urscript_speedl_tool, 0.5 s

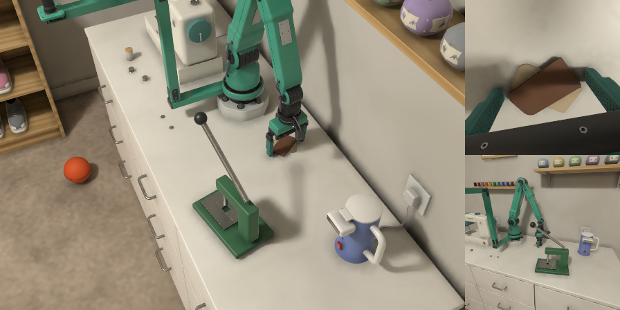R 136 1217 1163, -3 100 4, -85 0 -53, 110. Camera 1232, -2 73 68, 100 3 0

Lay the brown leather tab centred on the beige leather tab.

speedl(in_tool([-0.003, 0.000, -0.080, 0.00, 0.04, 0.00]), a=5)
rq_move(0)
